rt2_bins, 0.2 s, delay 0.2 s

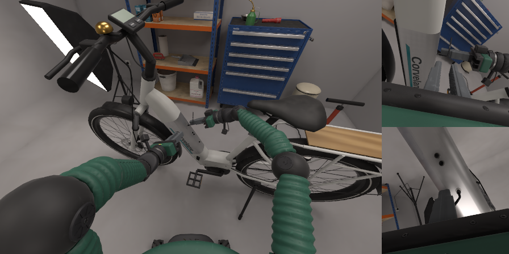R 725 -8 679, 31 81 -50, -89 44 15, 0. L 587 58 725, 86 -43 -27, -28 -85 45, 18. Base. Head 0 44. Camera 115 0 1236, 72 0 -70, 0 -100 0

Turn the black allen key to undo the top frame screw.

0 121 135 139 143 122 114 255 128 128 128 128 128 128 213 128 128 128 128 128
